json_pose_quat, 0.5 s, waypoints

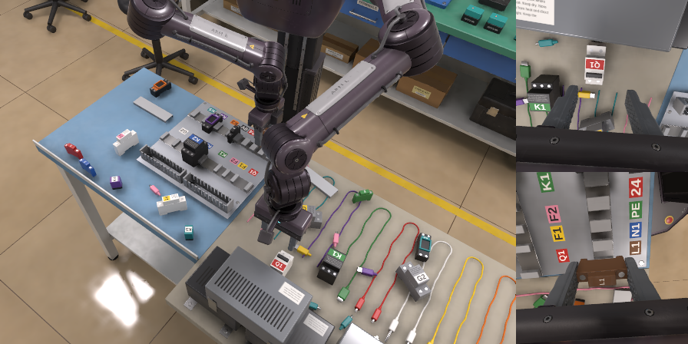R 263 31 905, 0 0 -100, -98 21 0, 53. L 600 203 984, 0 0 -100, -15 -99 0, 56. Base. Camera 1043 304 1813, -57 -21 -80, -40 92 4
{"right": {"position": [0.263, 0.031, 0.905], "rotation": [0.000, 0.627, -0.779, -0.001], "gripper": 0.053}, "left": {"position": [0.600, 0.203, 0.984], "rotation": [0.002, -0.997, 0.073, 0.000], "gripper": 0.056}, "base": [0.000, 0.000, 0.000]}

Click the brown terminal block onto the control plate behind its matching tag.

{"right": {"position": [0.263, 0.037, 0.905], "rotation": [0.002, 0.628, -0.778, 0.001], "gripper": 0.043}, "left": {"position": [0.600, 0.210, 0.982], "rotation": [-0.001, -0.997, 0.072, 0.000]}, "base": [0.000, 0.000, 0.001]}
